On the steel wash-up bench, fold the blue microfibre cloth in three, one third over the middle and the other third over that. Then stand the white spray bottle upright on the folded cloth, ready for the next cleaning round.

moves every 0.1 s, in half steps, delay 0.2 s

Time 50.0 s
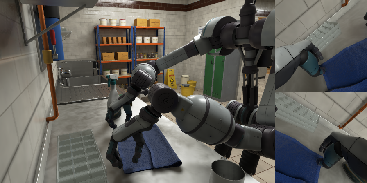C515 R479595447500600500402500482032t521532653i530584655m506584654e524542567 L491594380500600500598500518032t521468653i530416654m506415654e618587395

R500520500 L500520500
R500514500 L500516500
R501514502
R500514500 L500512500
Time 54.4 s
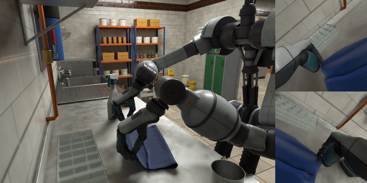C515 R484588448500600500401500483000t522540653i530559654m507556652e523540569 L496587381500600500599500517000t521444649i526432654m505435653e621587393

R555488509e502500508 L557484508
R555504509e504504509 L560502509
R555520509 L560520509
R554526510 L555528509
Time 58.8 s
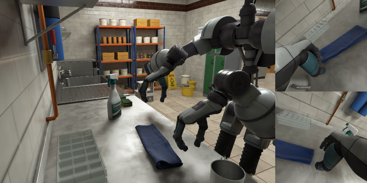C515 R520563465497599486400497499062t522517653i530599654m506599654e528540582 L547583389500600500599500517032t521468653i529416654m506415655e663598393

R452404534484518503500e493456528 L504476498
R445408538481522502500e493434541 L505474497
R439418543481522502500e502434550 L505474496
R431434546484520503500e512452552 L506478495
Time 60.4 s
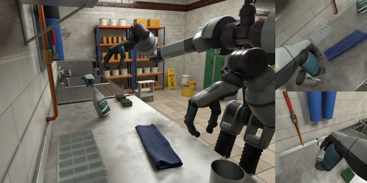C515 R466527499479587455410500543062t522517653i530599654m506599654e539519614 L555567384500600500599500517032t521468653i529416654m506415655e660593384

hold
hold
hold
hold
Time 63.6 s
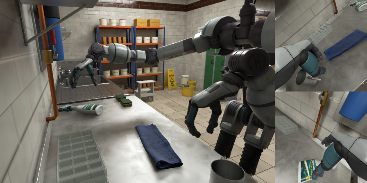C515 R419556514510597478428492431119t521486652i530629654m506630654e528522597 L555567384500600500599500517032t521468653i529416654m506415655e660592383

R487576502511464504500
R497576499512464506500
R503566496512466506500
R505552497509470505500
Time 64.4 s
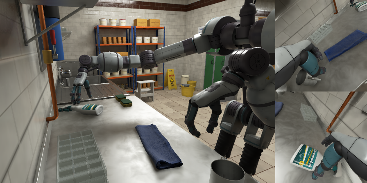C515 R414580516510599496471499404119t521486652i530629654m506630654e519525575 L555567384500600500599500517032t521468653i529416654m506415655e660592383

L501500502
hold
hold
R498500501
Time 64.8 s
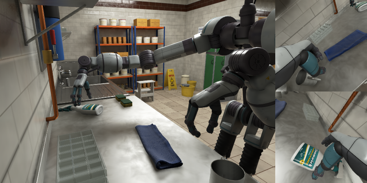C515 R414581516511599497473500404119t521486652i530629654m506630654e519525574 L555567384500600500599500517032t521468653i529416654m506415655e660592383

hold
hold
hold
R500500500
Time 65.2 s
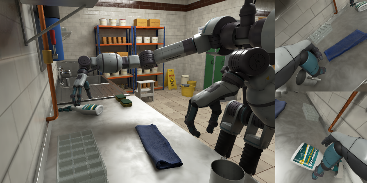C515 R414581516511599497473500404119t521486652i530629654m506630654e518525573 L555567384500600500599500517032t521468653i529416654m506415655e660592383

hold
hold
hold
hold
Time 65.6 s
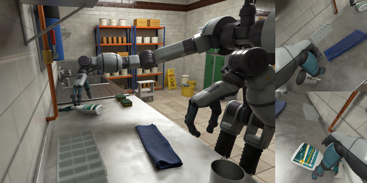C515 R414581516511599497473500404119t521486652i530629654m506630654e518525573 L555567384500600500599500517032t521468653i529416654m506415655e660592383

hold
hold
hold
hold
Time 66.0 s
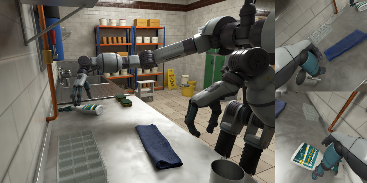C515 R414581516511599497473500404119t521486652i530629654m506630654e519525573 L555567384500600500599500517032t521468653i529416654m506415655e660592383

hold
hold
hold
hold
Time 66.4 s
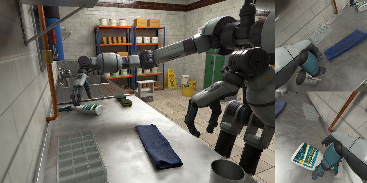C515 R414581516511599497473500404119t521486652i530629654m506630654e519525573 L555567384500600500599500517032t521468653i529416654m506415655e660592383

hold
hold
hold
hold
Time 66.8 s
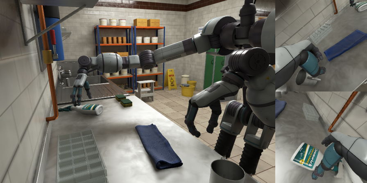C515 R414581516511599497473500404119t521486652i530629654m506630654e519525573 L555567384500600500599500517032t521468653i529416654m506415655e660592383

hold
hold
hold
hold
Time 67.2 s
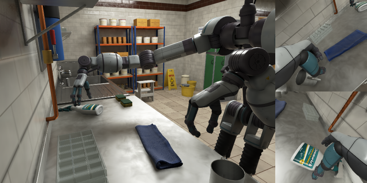C515 R414581516511599497473500404119t521486652i530629654m506630654e519525573 L555567384500600500599500517032t521468653i529416654m506415655e660592383

hold
hold
hold
hold
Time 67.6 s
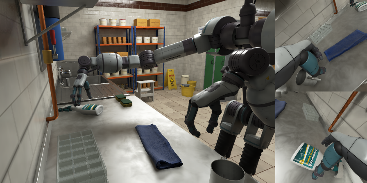C515 R414581516511599497473500404119t521486652i530629654m506630654e519525573 L555567384500600500599500517032t521468653i529416654m506415655e660592383

hold
hold
hold
hold
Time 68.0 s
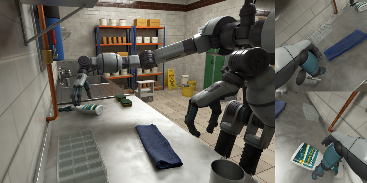C515 R414581516511599497473500404119t521486652i530629654m506630654e518525573 L555567384500600500599500517032t521468653i529416654m506415655e660592383

hold
hold
hold
hold
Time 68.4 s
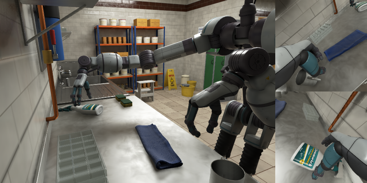C515 R414581516511599497473500404119t521486652i530629654m506630654e518525573 L555567384500600500599500517032t521468653i529416654m506415655e660592383

hold
hold
hold
hold
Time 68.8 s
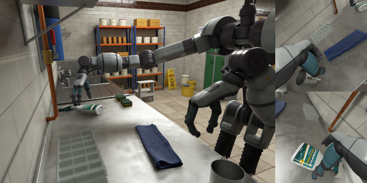C515 R414581516511599497473500404119t521486652i530629654m506630654e518525573 L555567384500600500599500517032t521468653i529416654m506415655e660592383

hold
hold
hold
hold
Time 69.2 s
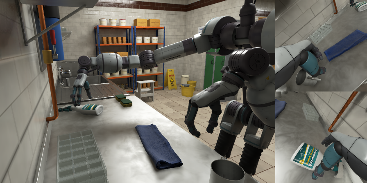C515 R414581516511599497473500404119t521486652i530629654m506630654e518525573 L555567384500600500599500517032t521468653i529416654m506415655e660592383

hold
hold
hold
hold
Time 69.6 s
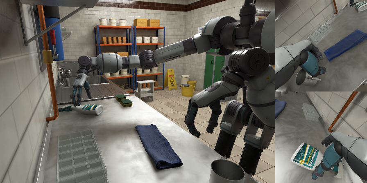C515 R414581516511599497473500404119t521486652i530629654m506630654e518525573 L555567384500600500599500517032t521468653i529416654m506415655e660592383

hold
hold
hold
hold
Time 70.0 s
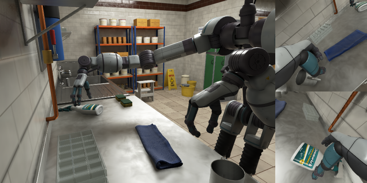C515 R414581516511599497473500404119t521486652i530629654m506630654e519525573 L555567384500600500599500517032t521468653i529416654m506415655e660592383

hold
hold
hold
hold
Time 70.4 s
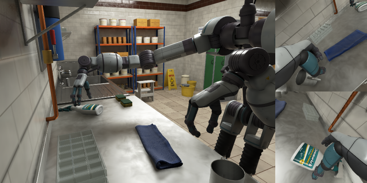C515 R414581516511599497473500404119t521486652i530629654m506630654e518525573 L555567384500600500599500517032t521468653i529416654m506415655e660592383

hold
hold
hold
hold
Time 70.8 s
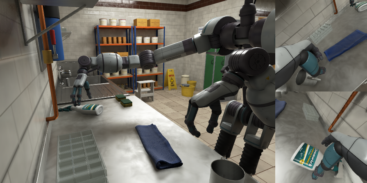C515 R414581516511599497473500404119t521486652i530629654m506630654e518525573 L555567384500600500599500517032t521468653i529416654m506415655e660592383

hold
hold
hold
hold
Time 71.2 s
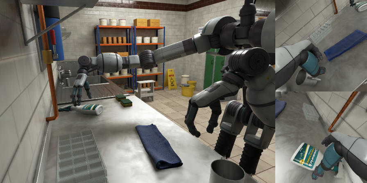C515 R414581516511599497473500404119t521486652i530629654m506630654e518525573 L555567384500600500599500517032t521468653i529416654m506415655e660592383

hold
hold
hold
hold
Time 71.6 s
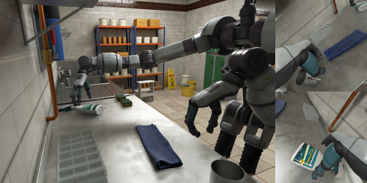C515 R414581516511599497473500404119t521486652i530629654m506630654e518525573 L555567384500600500599500517032t521468653i529416654m506415655e660592383

hold
hold
hold
hold
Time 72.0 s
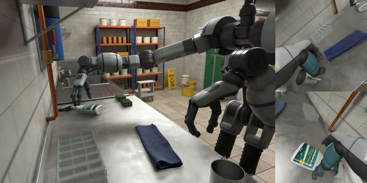C515 R414581516511599497473500404119t521486652i530629654m506630654e518525573 L555567384500600500599500517032t521468653i529416654m506415655e660592383

hold
hold
hold
hold
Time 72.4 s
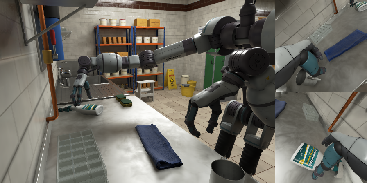C515 R414581516511599497473500404119t521486652i530629654m506630654e518525573 L555567384500600500599500517032t521468653i529416654m506415655e660592383

hold
hold
hold
hold
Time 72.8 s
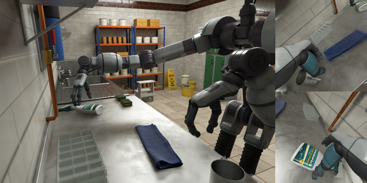C515 R414581516511599497473500404119t521486652i530629654m506630654e518525573 L555567384500600500599500517032t521468653i529416654m506415655e660592383

hold
hold
hold
hold
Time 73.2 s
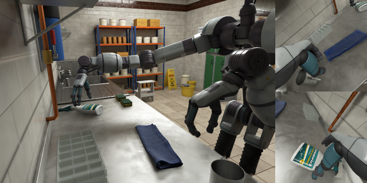C515 R414581516511599497473500404119t521486652i530629654m506630654e518525573 L555567384500600500599500517032t521468653i529416654m506415655e660592383

hold
hold
hold
hold
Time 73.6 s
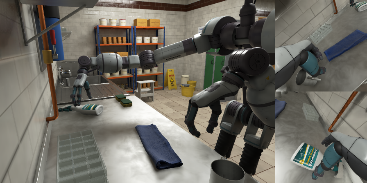C515 R414581516511599497473500404119t521486652i530629654m506630654e518525573 L555567384500600500599500517032t521468653i529416654m506415655e660592383

hold
hold
hold
hold
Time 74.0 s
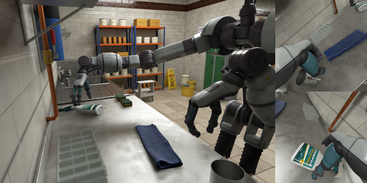C515 R414581516511599497473500404119t521486652i530629654m506630654e518525573 L555567384500600500599500517032t521468653i529416654m506415655e660592383

hold
hold
hold
hold
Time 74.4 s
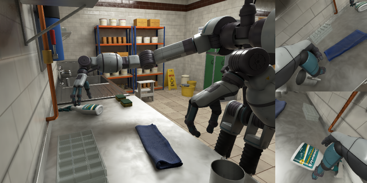C515 R414581516511599497473500404119t521486652i530629654m506630654e518525573 L555567384500600500599500517032t521468653i529416654m506415655e660592383

hold
hold
hold
hold
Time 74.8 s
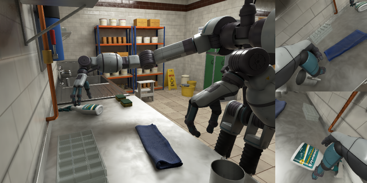C515 R414581516511599497473500404119t521486652i530629654m506630654e518525573 L555567384500600500599500517032t521468653i529416654m506415655e660592383

hold
hold
hold
hold
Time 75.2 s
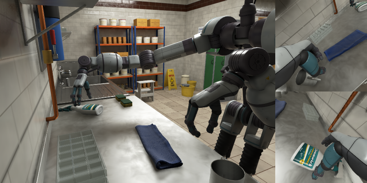C515 R414581516511599497473500404119t521486652i530629654m506630654e518525573 L555567384500600500599500517032t521468653i529416654m506415655e660592383

hold
hold
hold
hold
